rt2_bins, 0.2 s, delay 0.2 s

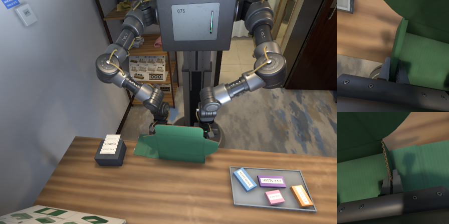R 539 -145 21, 42 0 -91, 1 -100 0, 2. L 521 73 32, 26 -1 -97, 0 -100 1, 15. Base. Camera 1038 55 817, -67 -18 -72, -16 98 -10

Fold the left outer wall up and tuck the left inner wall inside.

0 128 128 128 128 128 128 254 128 128 123 128 128 129 237 128 128 128
